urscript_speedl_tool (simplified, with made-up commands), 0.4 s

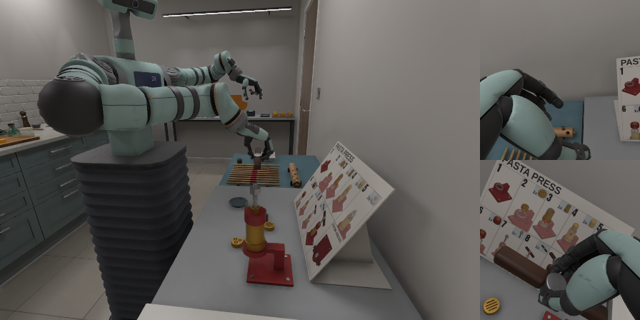R 49 199 634, 5 94 34, 99 0 -14, 16, tips 12 23 105, 18 51 106, 3 53 105. L 58 58 1029, 19 87 -46, -92 0 -38, 34, tips 13 -7 105, 13 -71 105, 5 -36 62. Base. Camera 499, -1 32 95, 100 2 0

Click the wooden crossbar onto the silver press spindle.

right: speedl(in_tool([-0.200, -0.001, -0.057, 0.01, -0.01, -0.02]), a=5)
right: rq_move(249)
right: set_thumb([0.000, 0.000, 0.000])
right: set_index([0.000, 0.000, 0.000])
right: set_middle([0.000, 0.000, 0.000])
left: speedl(in_tool([0.001, 0.001, 0.000, 0.00, 0.00, 0.00]), a=5)
left: rq_move(147)
left: set_thumb([0.000, 0.000, 0.000])
left: set_index([0.000, 0.000, 0.000])
left: set_middle([0.000, 0.000, 0.000])
set_base([0.000, 0.000, 0.000])
